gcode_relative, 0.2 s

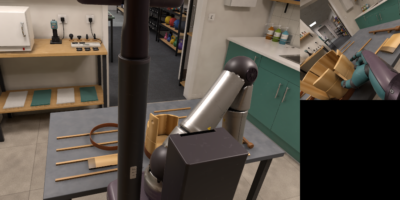R 285 -203 90, 78 54 -32, 57 -82 1, 50, tips 15 3 125, 15 91 126, 6 44 74, -10 40 66, -21 39 59. Base. Camera -422 251 729, 83 -30 -47, -31 -95 7

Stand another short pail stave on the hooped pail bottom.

G91 G1 X-0.1 Y0.1 Z21.9 A0.0 B0.0 C0.0 S49.7
